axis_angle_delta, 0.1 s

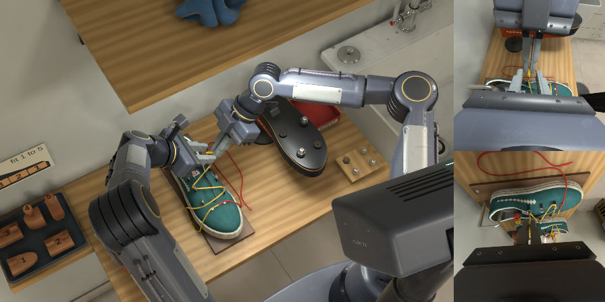R 533 -47 955, 0 57 -82, -100 0 0, 4. L 532 -17 969, 0 -75 -66, -100 0 0, 28. Base. Camera -103 317 2135, 45 -28 -85, -52 -86 1

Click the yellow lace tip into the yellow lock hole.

right position: 0.0 0.0 0.0; gripper: 0.0
left position: 0.0 -0.3 -0.3; rotation: -0.53 -0.65 0.54 0.1
base: 0.0 0.0 0.0
